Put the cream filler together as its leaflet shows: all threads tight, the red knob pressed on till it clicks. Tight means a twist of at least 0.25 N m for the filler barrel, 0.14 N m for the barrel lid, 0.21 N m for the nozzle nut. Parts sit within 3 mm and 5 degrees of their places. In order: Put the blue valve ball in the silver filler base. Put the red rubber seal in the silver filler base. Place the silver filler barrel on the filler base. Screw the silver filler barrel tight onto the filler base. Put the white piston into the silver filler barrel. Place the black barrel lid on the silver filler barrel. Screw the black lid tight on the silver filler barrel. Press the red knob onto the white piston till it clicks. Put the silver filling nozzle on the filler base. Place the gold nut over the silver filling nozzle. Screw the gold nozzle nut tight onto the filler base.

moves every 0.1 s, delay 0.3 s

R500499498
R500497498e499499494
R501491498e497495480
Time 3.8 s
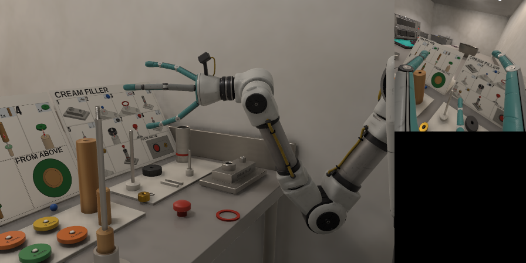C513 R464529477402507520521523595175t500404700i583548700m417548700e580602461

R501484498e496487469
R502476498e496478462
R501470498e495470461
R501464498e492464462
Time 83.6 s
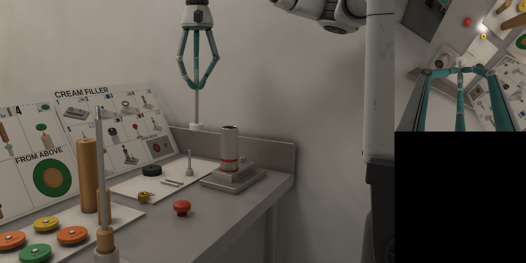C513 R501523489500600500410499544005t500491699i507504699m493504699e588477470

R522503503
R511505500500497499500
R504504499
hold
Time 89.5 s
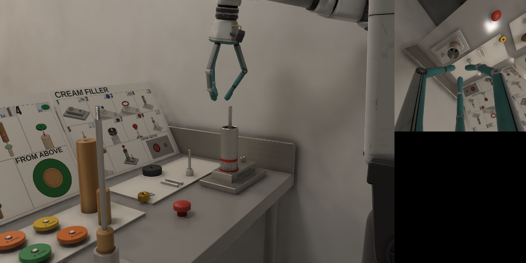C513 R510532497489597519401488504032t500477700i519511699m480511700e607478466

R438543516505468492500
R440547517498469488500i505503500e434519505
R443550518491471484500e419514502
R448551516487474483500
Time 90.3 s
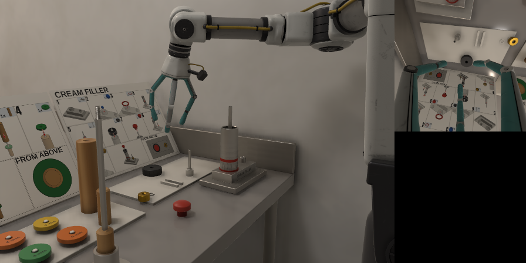C513 R474558508486598517419499441077t500454700i539522699m461522700e569489468

R488539502494493494500
R494529500
R499517499
hold
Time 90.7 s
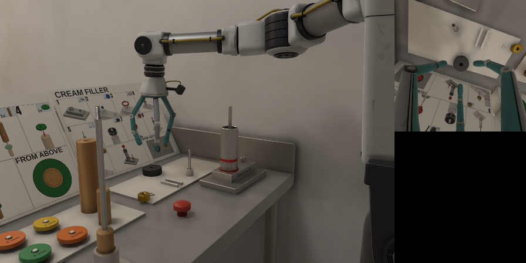C513 R465572510497600503429500429077t500454700i539522699m461522700e549492463

hold
hold
hold
R501504498
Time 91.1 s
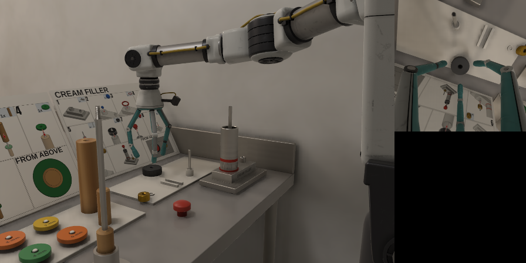C513 R464580510500600500432500427077t500454700i539522699m461522700e541495460

R501509498
R501515498500499500500
R501517498
R501518498
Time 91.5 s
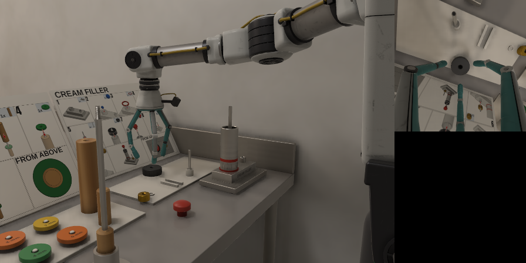C513 R464581510500600500432500427077t500454700i539522699m461522700e541495460

R502518498
R501515499501500500500
R501512498
R501507498
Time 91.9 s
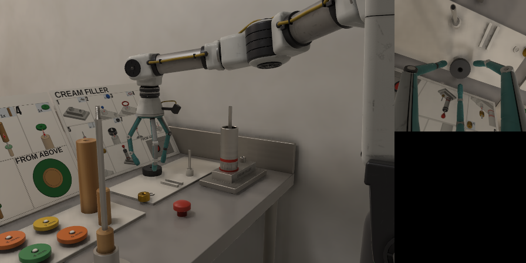C513 R464588510500600500433500426077t500454700i539522699m461522700e539498458

hold
hold
Rt500503500i498499500m503499500
Rt500509500i493496500m507496500
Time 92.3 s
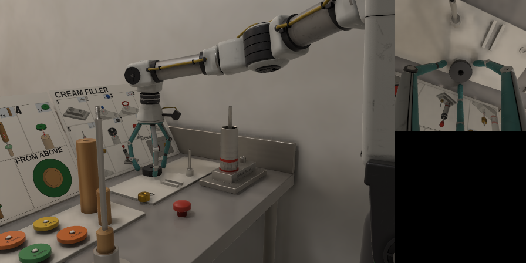C513 R464591510500600500433500426077t500454700i539522699m461522700e539500457

Rt500512500i490494500m511494500
Rt500502500i498499500m502498500
Rt500507498i492495498m509495498
Rt500513497i484491496m516491496
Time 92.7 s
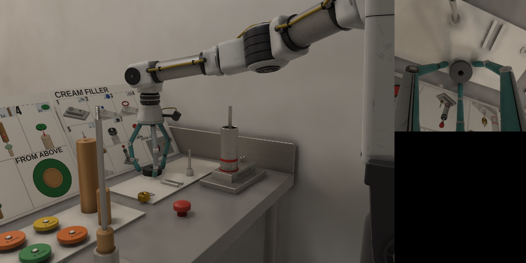C513 R464591510500600500433500426062t500463700i533519700m468519700e539500457

Rt500519495i477487494m523487493
Rt500517496
hold
Rt500515497i479487494m521487494
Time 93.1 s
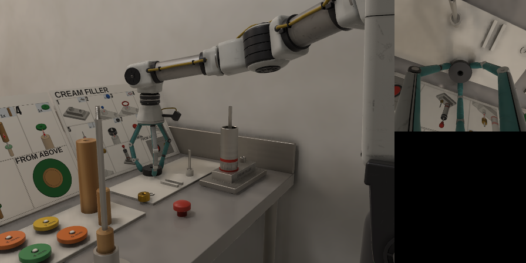C513 R464591510500600500433500426054t500467699i529517699m472516699e539500457

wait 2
R501493498
R502487497500499500500
R509473495500493500500e518489511
R519460492500486500500e534482520
R530448490500479500500
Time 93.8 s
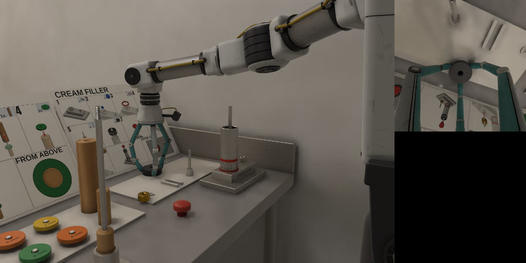C513 R464591510500600500433500426053t500468698i529517699m472516699e539500457

R537442488500473500500
R542441487500470500500m522488494
R544441486499468499500
R545442485499466499500
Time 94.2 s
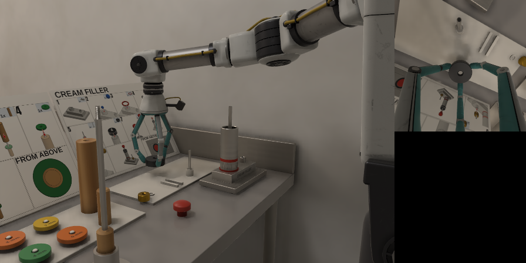C513 R468581509500600501441501419053t500468698i529517699m472516699e548495462

R546442485499465499500
R546444484499464499500
R548444485499464499500
R549446484499463499500e548477502
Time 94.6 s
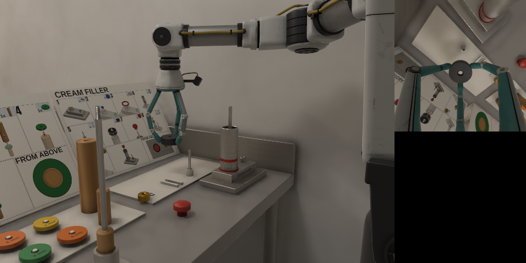C513 R483561505500600501476501403053t500468698i529517699m472517699e571486469

R550447484500462499500e550478499
R553450483500460499500e550478497
R554455483499459499500
R551466484499461499500
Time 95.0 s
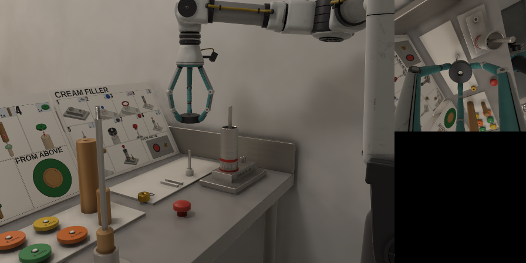C513 R496547501500600501510501400053t500468698i529517699m472517699e583481470

R544479486499466499500
R534495489499474499500
R523507491499482499500
R514513494500489500500
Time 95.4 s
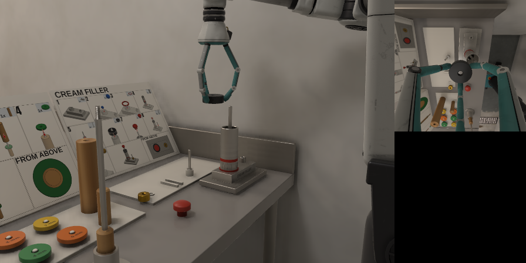C513 R512533496500600501550501414053t500468698i529517699m472517699e599475468

R507513496500494500500
R503509498
R501505498
hold
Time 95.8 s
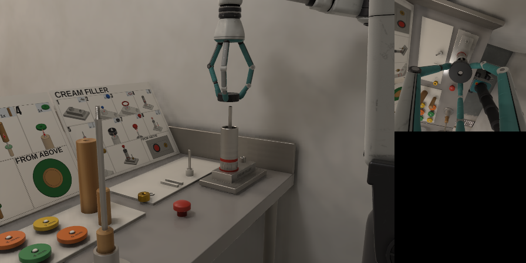C513 R521534493500600501570500429053t500468698i529517699m472517699e608474466

hold
hold
R501499498500501500500
R500500498500503500500
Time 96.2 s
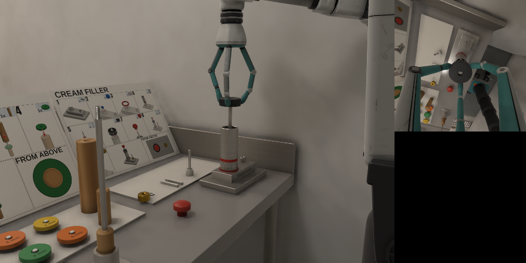C513 R522536493500600500571500430053t500468698i529517699m472517699e609475466

R500501498500506500500
R500503498500508500500m522489494
R500504498500509500500
R500505498500510500500
R501505499500510500500
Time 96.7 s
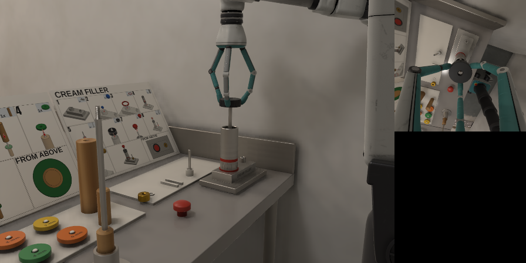C513 R522536493500600500569500427053t500468698i529517699m472517699e609475466

R501505499500510500500
R501505499500510500500
R500505498500509500500
R500505498500509500500
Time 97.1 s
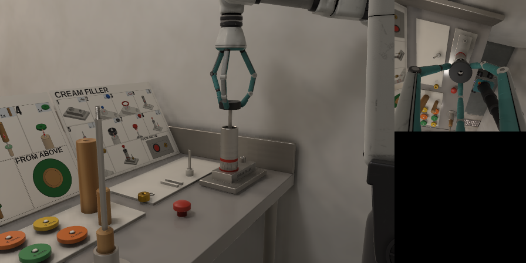C513 R522538493500600500562500421053t500468698i529517699m472517699e609475466

hold
hold
hold
hold
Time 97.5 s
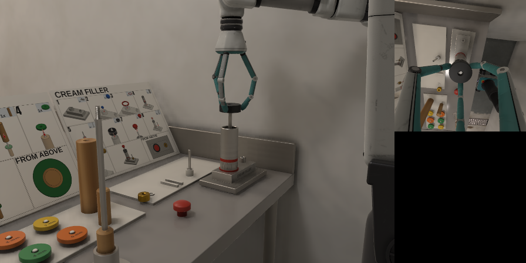C513 R522540493500600500552500415053t500468698i529517699m472517699e609476466

hold
R500506498i477487493m523487493
R500514498
R500522498
R500524499
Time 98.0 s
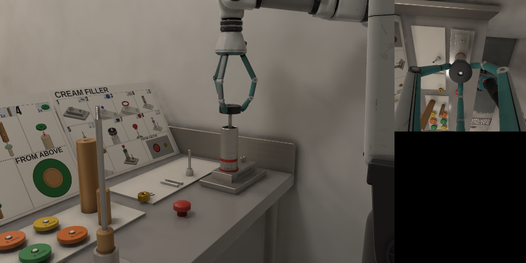C513 R522541493500600500551500414053t500468698i529517699m472517699e609476466

R500523499
R501519498501505500500
R501512498501525500500
R500506498501548501500
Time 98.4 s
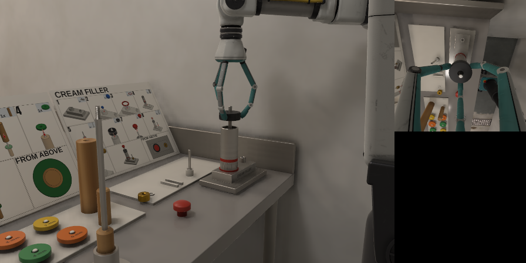C513 R522546493500600500551500414053t500468698i529517699m472517699e609477466

R500501498500567501500e500500500
R500499499500576501500
R500499499500580500500
R500499499500581500500
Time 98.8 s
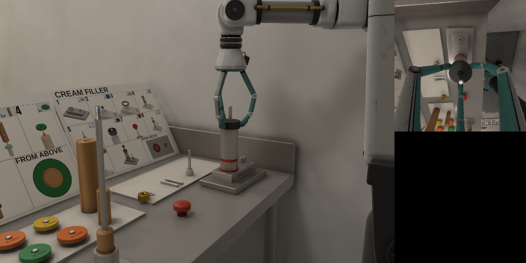C513 R522552493500600500533500405053t500468698i529517699m472517699e609478465

R500499498500582500500e501498500
R500499498500582500500
R500499498500582500500
R500499498500582500500
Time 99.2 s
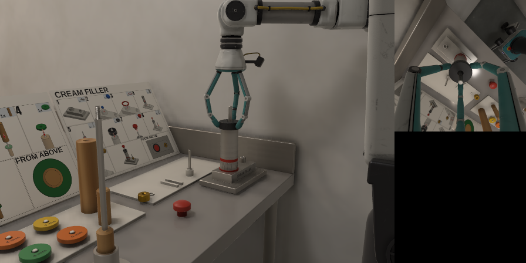C513 R522552493500600500453500412053t500468698i529517699m473517699e610479465

R500499498500582500500
R500499498500582500500
R500499498500582500500
R499499498500582500500
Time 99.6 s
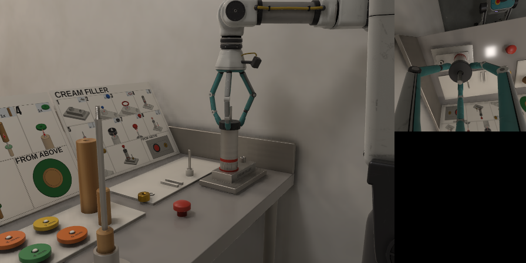C513 R522552493500600500400500491053t500467698i529517699m472517699e610478465

R499499498501582500500e501498500
R499499498501582500500
R499499499501582501500
R499499499500582501500
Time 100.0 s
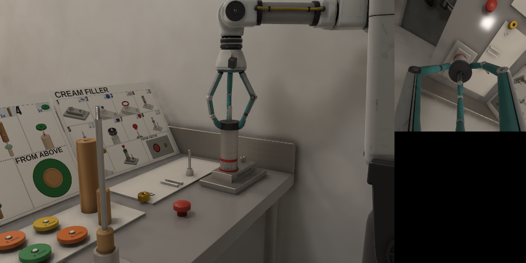C513 R522552493500600500422500563053t500467699i529517698m472516699e609479465

R500499499500582501500
R499499499500582501500
R499499499500582500500
R499499499500579500500t500512498i483491496m518491495
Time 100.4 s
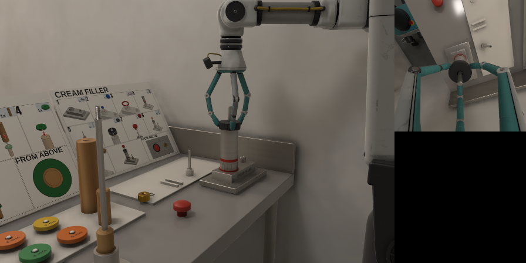C513 R522552493500600500498500600053t500467699i528517698m472516699e609478465

R499499499501559500500t500504499i494497499m506497499
R500499499501536500500t500499500i501500500m499500500
Rt500498500
Rt500498500i502500500m499500500
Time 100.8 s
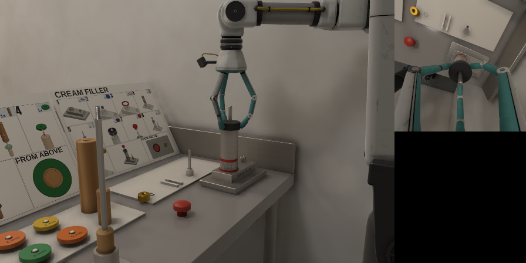C513 R522552493500600500576500565053t500467699i528517698m472517699e609479465

R500499499500502500500t500498500i502501500m499500500
Rt500494500i505502500m495503500
Rm494503500
Rt500496501i504502501m496502501
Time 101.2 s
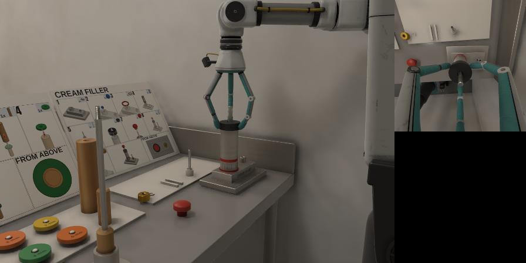C513 R522552493500600500592500539058t500465699i530518699m469518699e609479465

R501498498500496500500i502501501m499501500e501496500
R501498498500475500500
R500498498500451500500
R500499498500432500500
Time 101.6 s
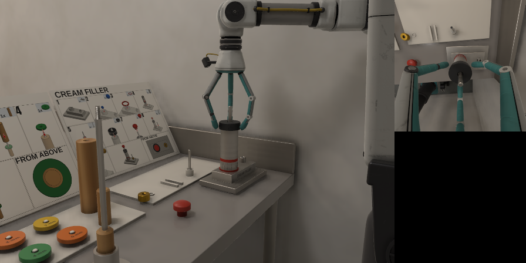C513 R522552493500600500592500539070t500459699i535521699m464521700e609479465

R500499498500422500500
R500499499500418500500
R500498499500417500500
R500498499500416500500e501498500
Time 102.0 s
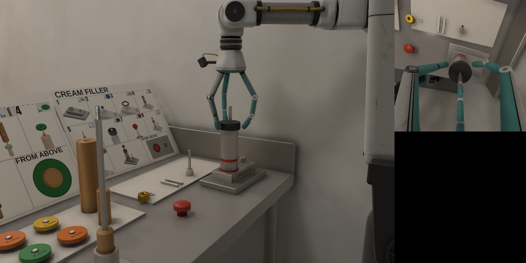C513 R522552493500600500571500571070t500459699i536521700m464521699e609479465

R500498498500416500500
R500498498500416500500
R501499498500417500500
R500499498500417500500
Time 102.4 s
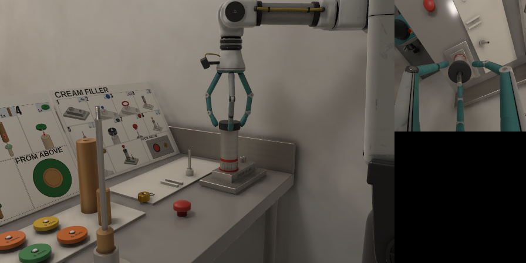C513 R522552493500600500490500600070t500459699i536521700m464521699e609479465

R500499498500417500500
R500498498500416500500e500499500
R500498499500416500500
R500498499500416500500
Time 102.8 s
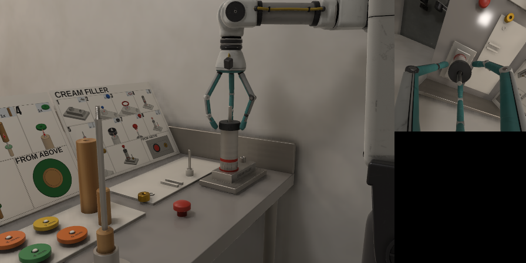C513 R522552493500600500416500555070t500459699i536521700m464521699e610479465

R501499499501416500500
R500499498501416500500
R501499498501416500500e501498500
R500498498500417500500
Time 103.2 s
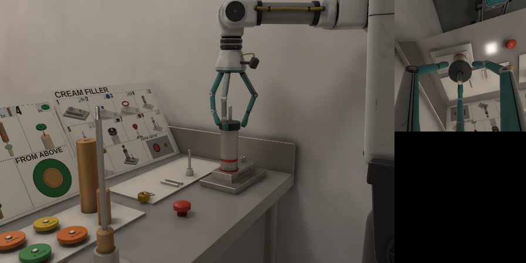C513 R521552493500600500409500458070t500459699i536521700m464521699e610479465

R500498498500417500500t500503500i498499500m502499500
R500498498500417500500i496498500m503498500
R500499498501420500500t500508499i490494499m510494499
R500499498501440500500t500504500i497498500m503498500
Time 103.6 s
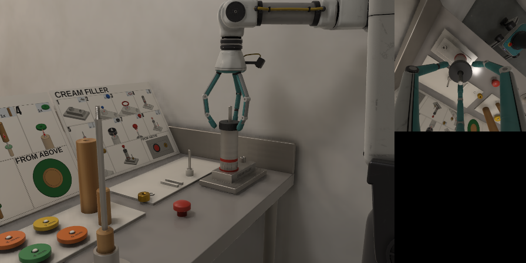C513 R522552493500600500466500406070t500459699i536521700m464521699e610478465

R500498499501467500500t500505500m503498500
R500498499500508500500i496497499m504498500
R500499499500543500500t500509498i486492497m513493497e501497500
R501499498500567500500t500515496i478487494m521488494
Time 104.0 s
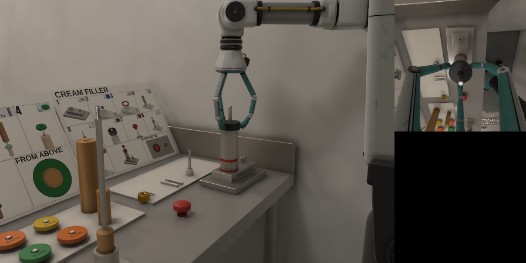C513 R522552493500600500551500414057t500465699i531518699m470517699e610479465

R501499498500578500500t500516496i476487494m521487494
R500499498500581500500
R500498498500583500500i477488494m520487494
R500498498500583500500m521487494
